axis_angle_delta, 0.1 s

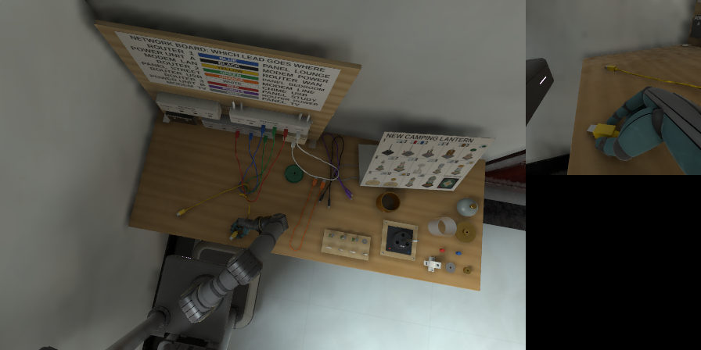R 309 -66 14, -65 40 -64, 52 85 0, 10, tips 13 23 104, 13 55 105, 5 36 62. Base. Camera 322 -166 1356, 19 2 -98, 18 -98 1

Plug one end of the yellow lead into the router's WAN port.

position: -0.1 0.1 -0.4; gripper: 1.1; thumb: 0.0 -0.1 0.0; index: 0.0 0.0 0.0; middle: -0.1 0.0 0.0
